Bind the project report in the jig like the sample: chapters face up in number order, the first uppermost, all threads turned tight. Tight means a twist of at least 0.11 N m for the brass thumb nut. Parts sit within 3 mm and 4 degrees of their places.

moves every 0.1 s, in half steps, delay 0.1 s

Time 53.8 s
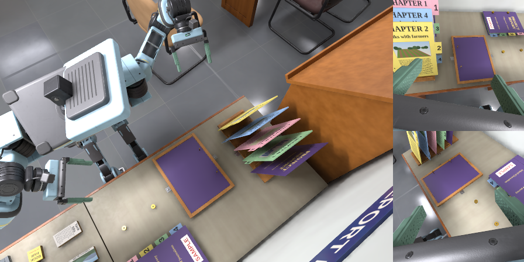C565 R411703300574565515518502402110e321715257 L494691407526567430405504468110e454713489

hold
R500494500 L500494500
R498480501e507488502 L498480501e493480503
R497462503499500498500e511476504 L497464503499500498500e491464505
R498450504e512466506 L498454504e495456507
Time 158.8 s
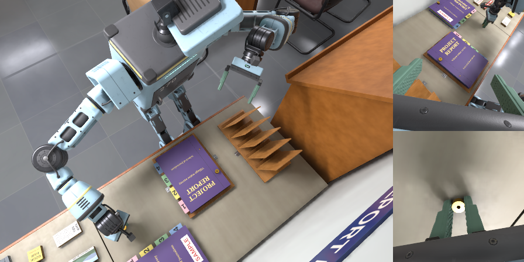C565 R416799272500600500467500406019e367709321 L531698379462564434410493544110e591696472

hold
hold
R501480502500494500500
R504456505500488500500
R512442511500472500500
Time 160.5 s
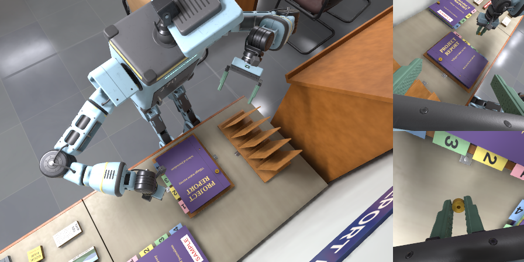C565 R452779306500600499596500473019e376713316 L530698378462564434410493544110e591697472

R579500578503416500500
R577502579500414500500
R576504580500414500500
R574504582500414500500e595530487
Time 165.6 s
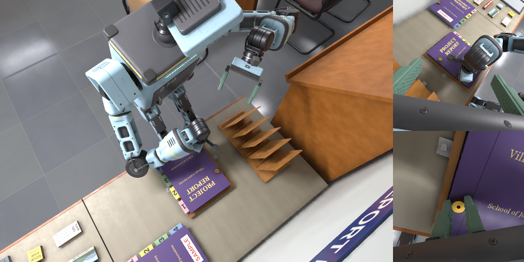C565 R499788362500600500450500414019e432761334 L531698379462564434410493544110e591696472

R497502497497616500500e499498498
R497500497498618501500e500496497
R499498498500618500500e502496496
R499498498500616500500e502498496
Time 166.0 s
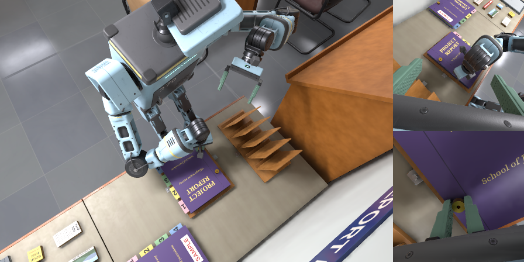C565 R498788362501600500401501484019e432761334 L531698379462564434410493544110e591696472

R499496498500616500500e502496496
R499494498500608500500e502496496
R499494498498568501500
R499494498498526501500
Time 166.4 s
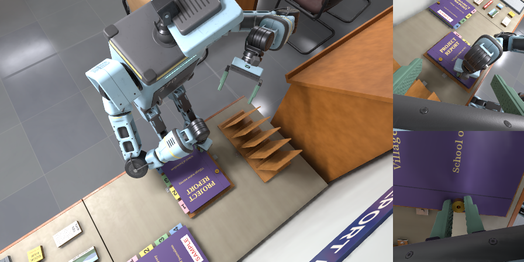C565 R498788362500600501423500563019e432761333 L531698378462564434410493544110e591696472

hold
hold
R500500500500500500500
hold
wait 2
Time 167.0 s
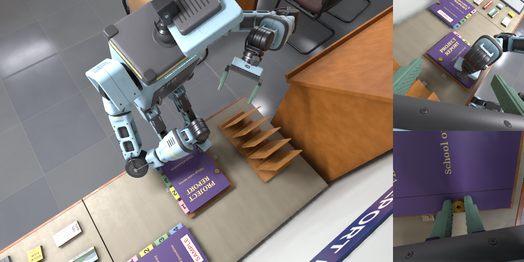C565 R498788362500600500431500572019e432761334 L530698378462564434410493544110e591696472

R503496500499448498510e506446444
R502494499500398500500e514400409
R500494497501382502500e517396419
R500500500501382502500e512426451
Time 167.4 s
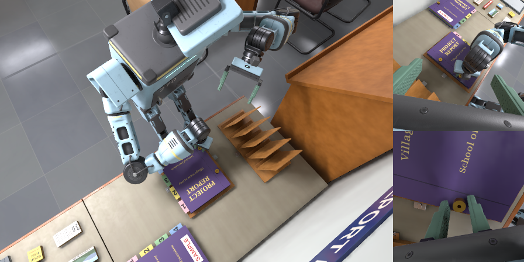C565 R498787362500600499405500532029e433750324 L530698378462564434410493544110e591696472

R500502500501380502500
R500500500501380502500
R500500500500380500500
R500498500502380499500
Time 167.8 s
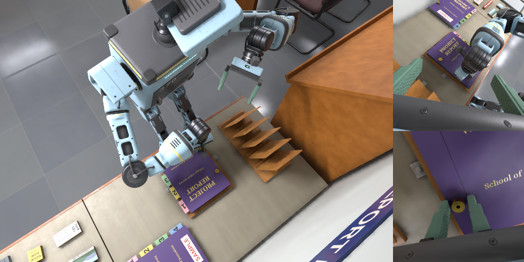C565 R498788362500600500416500446029e436738316 L530698378462564434410493544110e591696472

R500500500501382502500e510464484
R500500500500382500500
R501500502500380500500
R501500502500380500500
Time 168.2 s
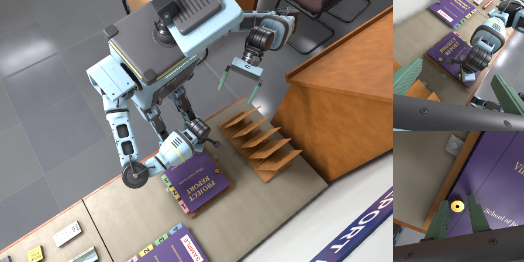C565 R498788362500600500490500401029e438731313 L531698378462564434410493544110e591697472

R501500502500380500500
R500500500498380501500e511466491
R500500500498380501500
R502500499501380502500
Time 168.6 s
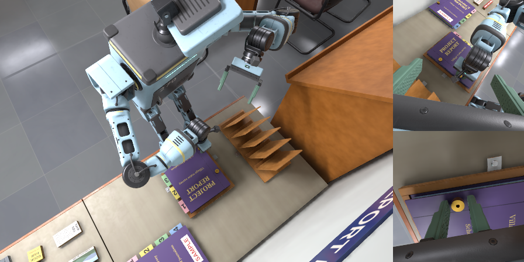C565 R498788362500600499572499430029e440725311 L530698378462564434410493544110e591696472

R500500500501382502500
R500500500500382500500
R501500502500380500500e513470494
R501500502498380501500
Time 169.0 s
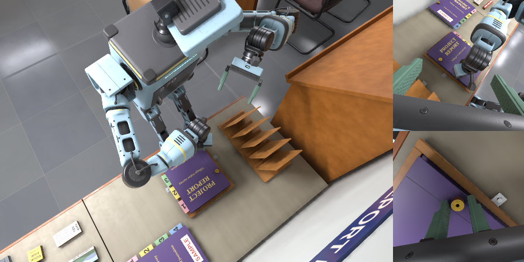C565 R498788362500600500599500512029e442719310 L530698378462564434410493544110e591696472

R500500500498380501500
R500500500500380500500
R500500500501380502500
R500500500498382501500e514470501
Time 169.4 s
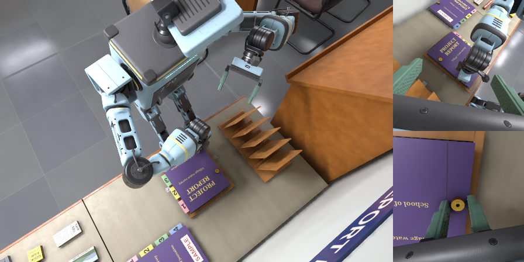C565 R498788362500600500552500586029e444713309 L530698378462564434410493544110e591697472

R500500500498382501500
R501500502500396500487
R500500500500478500500
R500500500500566500500
